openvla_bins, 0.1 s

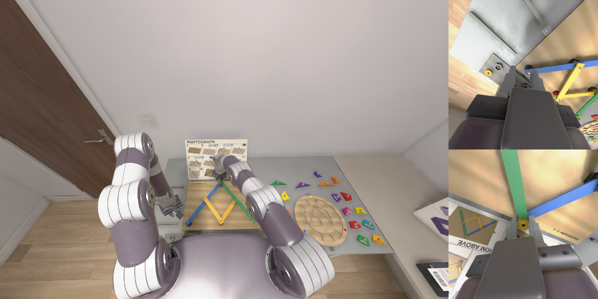R -24 209 1019, 0 67 74, -79 46 -41, 24. L -262 336 807, 0 67 74, 82 -43 38, 32. Base. Camera 953, 0 -67 -74

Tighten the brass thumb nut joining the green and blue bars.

128 128 128 128 98 96 96 128 128 128 128 128 128 87 128 128 128
